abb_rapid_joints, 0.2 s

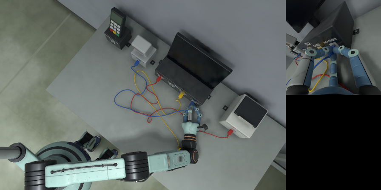R joints 46 75 63 97 75 18, 626 -331 42, 86 48 -19, 3 -41 -91, 5, tips 0 -12 145, 7 3 143, -10 6 146. Torso joints 308. Base. Camera 375 -227 1199, 12 12 -99, 61 -79 -2
MoveAbsJ [45.5,74.6,62.9,97.4,75.0,18.1], vmax, fine, tool0;
g_MoveTo 4.7;
Set_thumb [0.0,-11.8,145.3];
Set_index [6.8,3.1,143.4];
Set_middle [-10.1,6.3,145.9];
Set_torso [307.6];
Set_base [0.0,0.0,0.0];

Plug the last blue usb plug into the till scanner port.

MoveAbsJ [44.1,70.5,72.7,106.4,70.1,10.1], vmax, fine, tool0;
g_MoveTo 0.0;
Set_thumb [-1.0,3.3,137.0];
Set_index [0.8,-0.9,140.5];
Set_middle [5.5,-9.0,134.2];
Set_base [0.1,0.1,0.0];
